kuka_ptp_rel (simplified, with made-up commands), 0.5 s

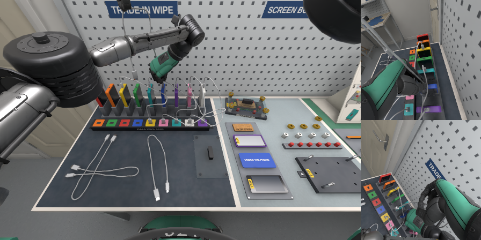R joints 123 -2 -84 55 91 -78 34, 542 137 424, 0 1 -100, 89 46 1, 0, tips 18 40 107, 19 52 108, 7 44 63, -10 43 56, -22 42 51. L joints 100 1 -96 50 67 -112 157, 615 78 194, 35 4 -94, 29 -95 7, 0, tips 15 -39 126, 17 -52 126, 6 -45 67, -10 -41 59, -22 -41 54. Torso joints 286. Base. Head 0 43. Camera 118 0 489, 67 0 -74, 0 -100 0

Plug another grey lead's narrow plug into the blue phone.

R: PTP_REL {A1 -0.04, A2 -0.08, A3 -0.01, A4 -0.20, A5 0.01, A6 0.02, A7 -0.12}
L: PTP_REL {A1 -0.33, A2 -0.06, A3 -0.05, A4 -0.10, A5 -0.16, A6 0.21, A7 0.09}
L: SET_thumb({thumb_x -0.1, thumb_y -0.9, thumb_z 0.1})
